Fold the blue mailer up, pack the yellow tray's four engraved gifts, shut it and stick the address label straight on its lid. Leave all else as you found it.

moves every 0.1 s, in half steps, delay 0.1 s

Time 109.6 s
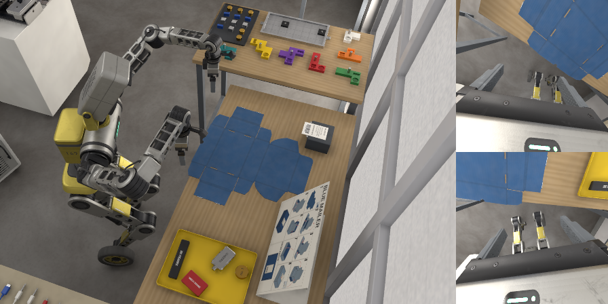C555 R463825480500600500501500400110e429782417 L490826577500600500501500400110e426787605

hold
R500496500 L500496500
R500486500e500486500 L500486500e500486500
R500472500e500470500 L500472500e500470500
R500460500e500460500 L500460500e500460500
R500450500e500456502 L500452500e500456498
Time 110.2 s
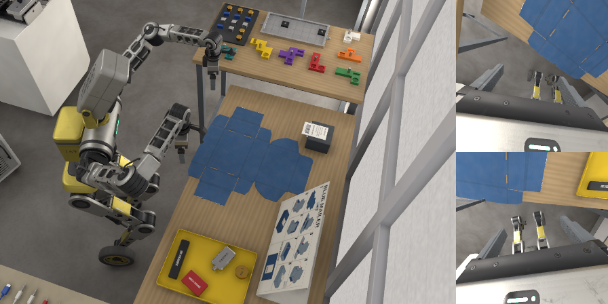C555 R463819480500600500501500400110e429776418 L490820577500600500501500400110e426782605

R500448500e498456502 L500448500e500454496
R500458500e500460500 L500456500e500460498
R500462500e500462500 L500462500e500462502
R500462500e500460500 L500464500e500462502
R500460500e500460500 L500462500e500460500
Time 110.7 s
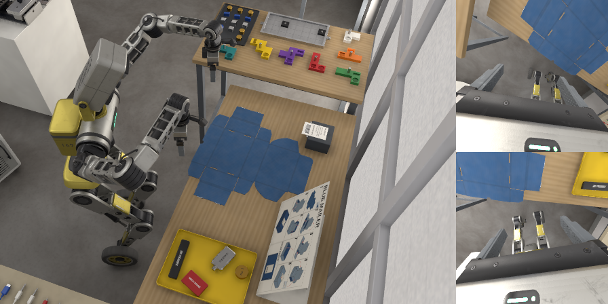C555 R463807480500600500501500400110e429765418 L490808577500600500501500400110e426770605

R500458500e500460500 L500458500e500460500
R500460500e500460500 L500458500e500460500
R500462500e500460500 L500462500e500460500
R500462500e500460500 L500464500e500460500
R500462500e500460500 L500462500e500460500
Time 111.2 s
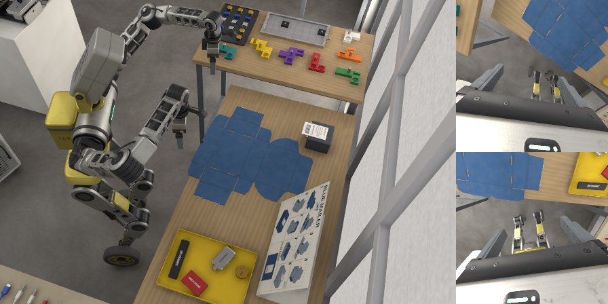C555 R463796480500600500501500400110e429754418 L490797577500600500501500400110e426759605

R500468500e502462498 L500466500e500462502
R500480500e502470498 L500478500e500472504
hold
hold
hold
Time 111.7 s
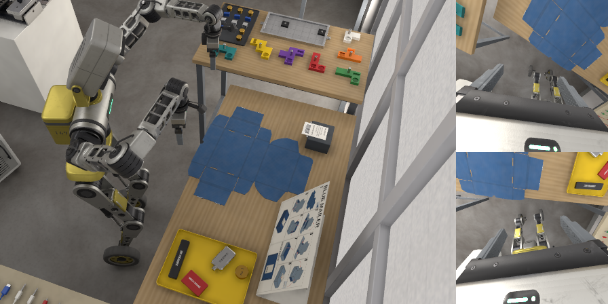C555 R463792480500600500501500400110e429748417 L490792577500600500501500400110e426754605

hold
hold
R500498500 B500500501
B500500507
B500500517
B500500527
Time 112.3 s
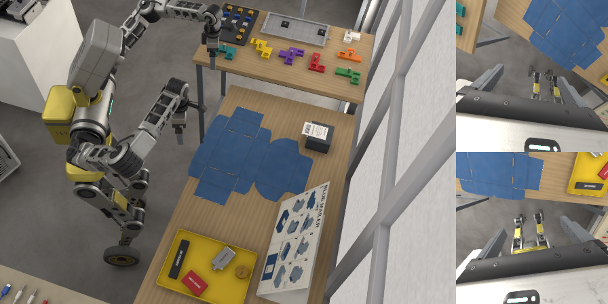C555 R464791481500600500503500400110e431748419 L489792578500600500503500400110e423754607

R500500502 L498500502 B500500537
R500500502 L498500502 B500500546
B500500555
L500500502 B500500562
B500500568
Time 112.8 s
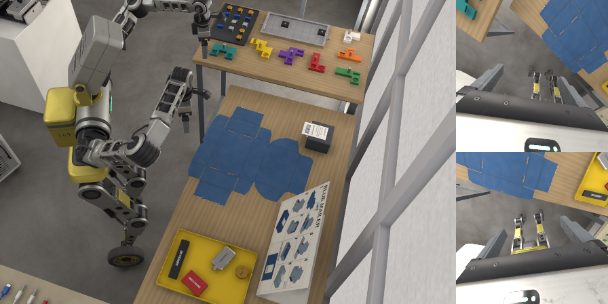C555 R466791499500600500519500402110e446748433 L475792598500600500520500402110e404754616

R500500502 L498500502 B500500573
B500500577
B500500579
B500500579
B500500578
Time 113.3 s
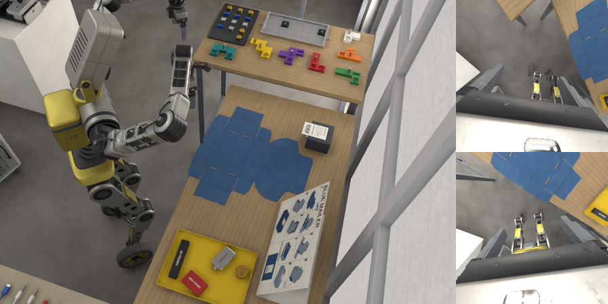C555 R465791528500600500546500411110e464748459 L444792626500600500547500412110e370754622

B500500576
B500500573
B500500568
B500500562
B500500555
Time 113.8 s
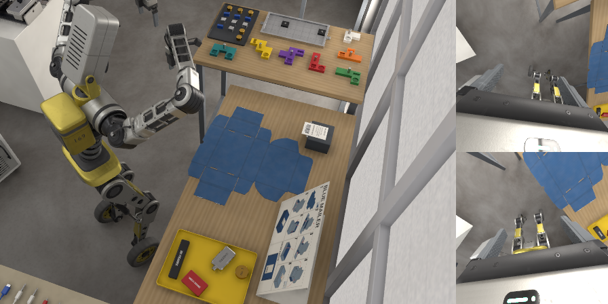C555 R455791554500600500569500427110e473748487 L408792643500600500569500428110e339754619

L502500500 B500500546
B500500537
R502500498 B500500527
L502500498 B500500517
R502498498 L504500498
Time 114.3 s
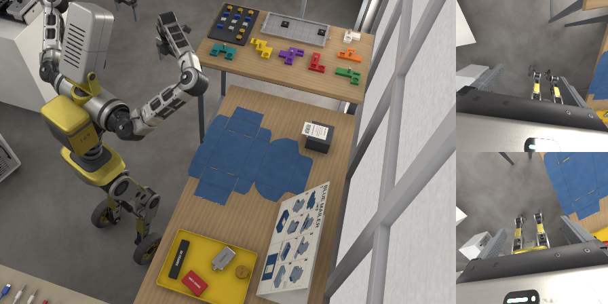C555 R447791566500600500579500438110e475748501 L388792648500600500579500439110e325754615

B506500501
B518500499
B531500500
R504504506 B542500500
L502502504 B551500500
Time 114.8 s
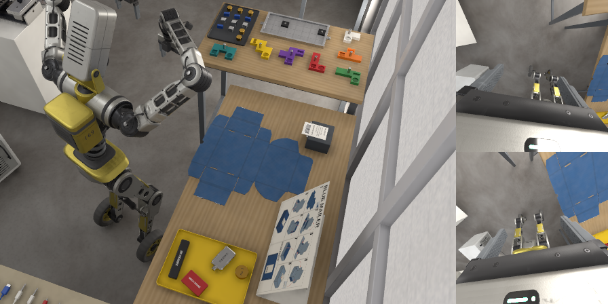C555 R453791574500600500579500439110e482748510 L394792655500600500579500439110e333754624

B558500500
B562500500
B563500499
B562500499
B559500499
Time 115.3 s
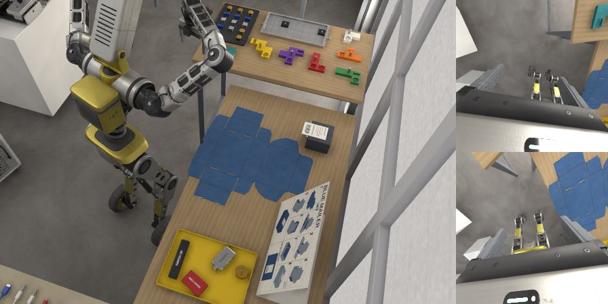C555 R473791600500600500579500439110e503748536 L414792681500600500579500439110e354754651

B553500500
B544500500
B534500500
B522500500
B510500500
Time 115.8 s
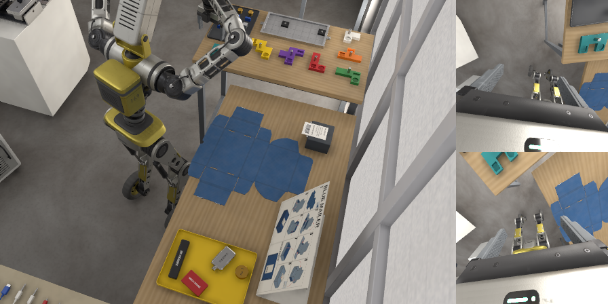C555 R488791619500600500579500438110e516748554 L430792700500600500579500439110e367754668

B502500497
B499500490
B499500482
B500500474
L502500500 B501500467
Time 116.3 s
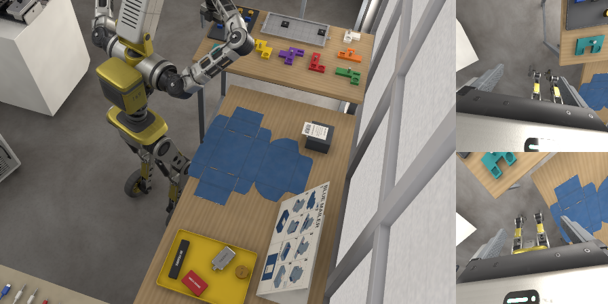C555 R491791617500600500576500436110e516748549 L435792700500600500577500436110e373754670

B501500459
R502500498 L502500500 B501500452
B500500446
B500500440
L500500498 B500500435
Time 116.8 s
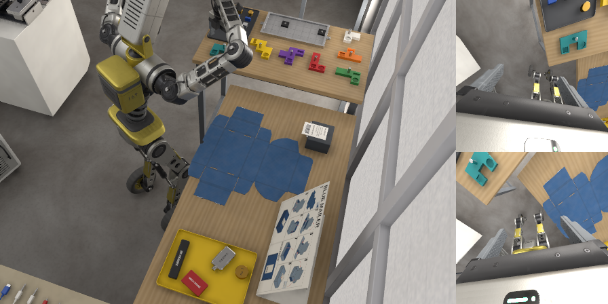C555 R500791601500600500564500423110e512748528 L460792693500600500564500423110e395754675

B500500430
L502500500 B500500426
B500500423
B500500421
B500500419
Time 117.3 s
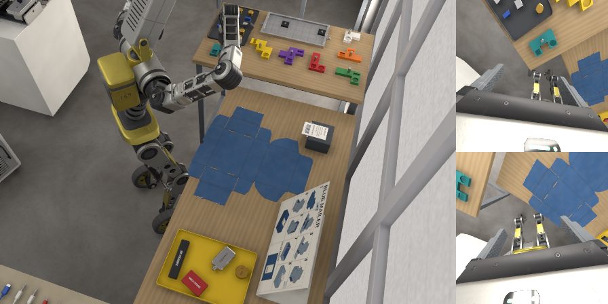C555 R508791574500600500540500408110e499748500 L494792673500600500541500409110e428754674

B500500418
B500500417
B500500418
B500500420
B500500422
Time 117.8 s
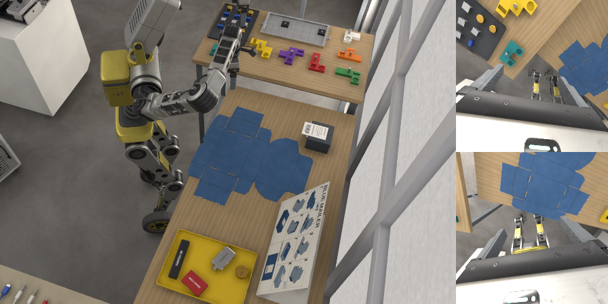C555 R507791542500600500510500401110e476748475 L525792641500600500510500401110e462754662

B500500425
B500500429
B500500434
B500500439
B500500444
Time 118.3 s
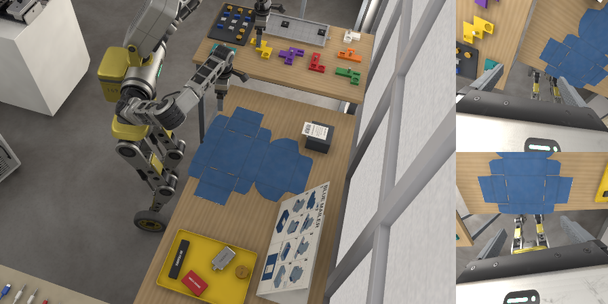C555 R498791516500600500483500401110e451748460 L542792606500600500483500401110e486754644

B500500450
B500500457
L498500502 B500500465
R500500502 B500500472
B500500480
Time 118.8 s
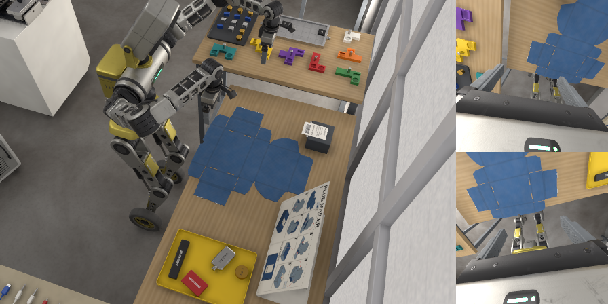C555 R490791502500600500467500406110e435748454 L548792583500600500467500406110e498754632

L500500502 B500500488
R500500502
hold
hold
hold
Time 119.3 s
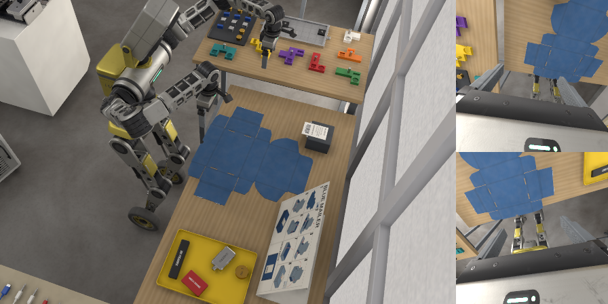C555 R488791500500600500464500407110e433748454 L548792580500600500464500407110e499754630

R500508496 L498508500
R500544476 L495544508
R499582454500500500460 L489584519500500500460
R500602444500500500460e483548457 L488602523500500500460
R498604444500500500460e481546461 L486604523500500500460
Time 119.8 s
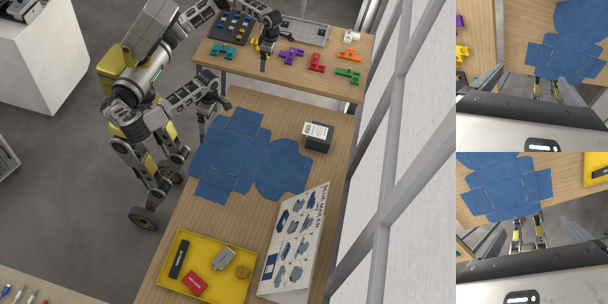C555 R488803493500600500464500407110e431755447 L547804582500600500464500407086e500760637

R498602444e483548463 L486602523500500500460
R498602444500498500460e484548467 L485604521500500500460
R498602444500498500460 L485604521500500500467
R498602444500500500460 L486604523e498534524
R498600444500500500469 L486602523e499536520
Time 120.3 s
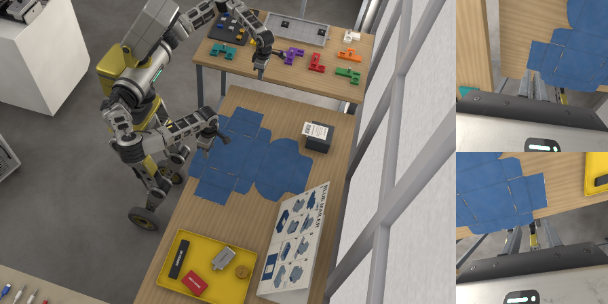C555 R487832478500600500465500406019e427769439 L543833588501600500464500407000e500770646

R500602442 L485602521e502552522
R500602444 L485604521
R498604446 L487604521
R497606452 L489604519
R497608460 L493604517e508548497
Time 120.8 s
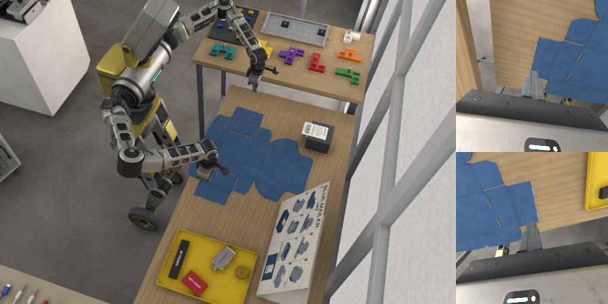C555 R487860463499600501465500406000e425782435 L539862594500600500464500407000e501783649

R498612472 L499604514500498500500e510552493
R497606484 L501598510e513544485
R497566492 L500560506
L500518502
L500498500
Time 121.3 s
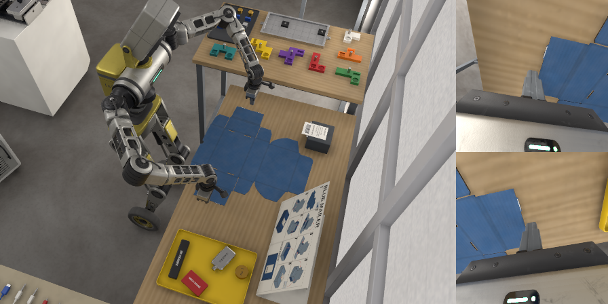C555 R486884457500600500465500406000e429791436 L539884597500600500465500406000e503792647

hold
hold
R500520502 L498520498
R498538504 L496538496
R500538504 L498538496
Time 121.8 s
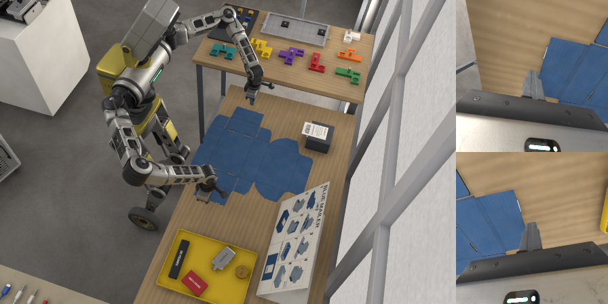C555 R486887457500600500465500406000e430793436 L538887596500600500465500406000e503794645

R502524506 L500524494
R503512512 L495512488
R505502516e502512502 L493502486
R505496512 L495494488
R502490506 L497490492
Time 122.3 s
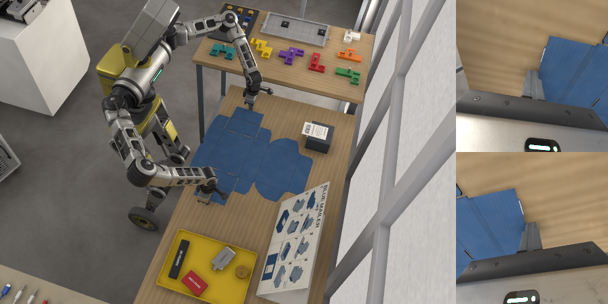C555 R487891460500600500465500406000e431796437 L537891594500600501465501406000e505795643

R505480508 L497482490
R505472512 L497474488
R507468518 L495468484
R510466523 L492466478
R512466531 L488466469
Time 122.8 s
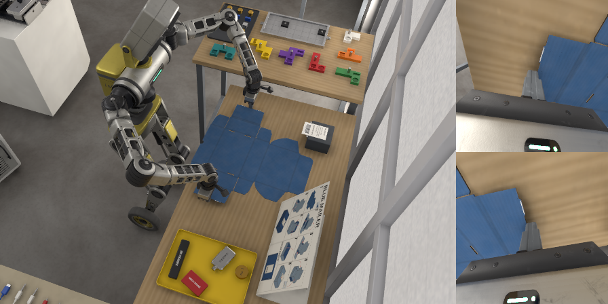C555 R487885461499600499464499407000e431793437 L537885593501600502465502406000e504792644

R515466541 L485466459
R520470551504498498500 L480470449
R522478559 L480480441494502502500
R522492561 L478492441e514490471
R518502549 L480504449
